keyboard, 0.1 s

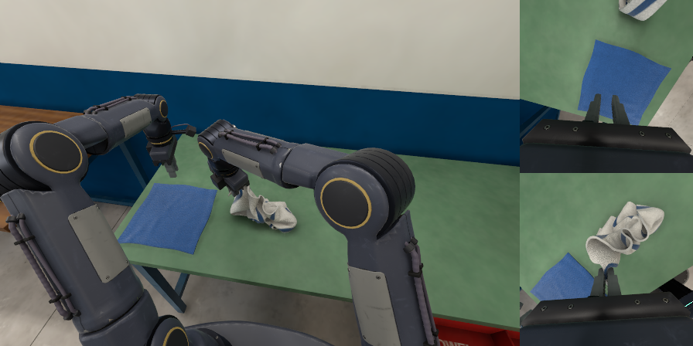R -77 516 436, 5 98 19, 70 11 -71, 4. L -279 519 523, 0 100 0, 9 0 -100, 20. Base. Camera 1501, 0 71 70, 100 0 0

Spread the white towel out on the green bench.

R> d8 r21 w2 i2 q3 l1 x4
